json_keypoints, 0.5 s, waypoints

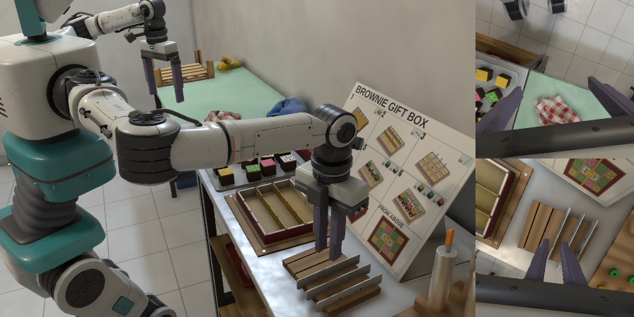R 245 -657 76, 0 1 -100, -12 -99 -1, 23. L 435 67 196, 0 0 -100, 0 100 0, 128. Base. Camera -307 -999 620, 62 64 -47, 69 -72 -8
{"right": {"points": [244.6, -658.1, 196.4, 247.3, -635.5, 76.6, 242.3, -678.6, 76.3]}, "left": {"points": [435.3, 67.4, 316.0, 435.4, 141.3, 196.0, 435.4, -6.7, 196.0]}, "base": [0.0, 0.0, 0.000]}

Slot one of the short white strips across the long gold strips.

{"right": {"points": [219.0, -717.9, 181.9, 226.9, -698.0, 61.9, 211.7, -738.7, 62.0]}, "left": {"points": [435.2, 67.2, 316.2, 435.2, 141.2, 196.2, 435.3, -6.8, 196.2]}}
